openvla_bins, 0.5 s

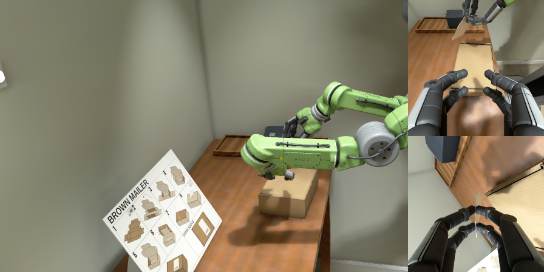R 309 9 1642, -48 54 69, 37 84 -40, 0, tips 19 -7 146, 18 6 146, -18 7 146, -18 -7 146. L 243 114 1464, 38 29 88, 91 4 -41, 30, tips 19 23 147, 18 -23 146, -18 -22 146, -18 23 147. Base. Camera 1638, -12 -92 -38

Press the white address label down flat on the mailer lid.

132 151 93 164 72 110 0 128 128 128 128 128 128 128 128 128 128 128 128 121 141 140 129 129 129 59 128 128 128 128 128 128 128 128 128 128 128 128 128 128 128
